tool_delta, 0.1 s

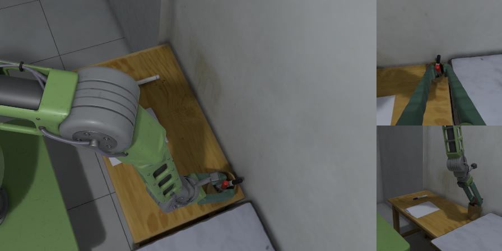R 227 1170 378, 57 77 30, 45 1 -89, 28. Camera 1796, 9 89 44, 99 -10 0

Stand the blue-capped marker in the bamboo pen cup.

R500500500500500500502
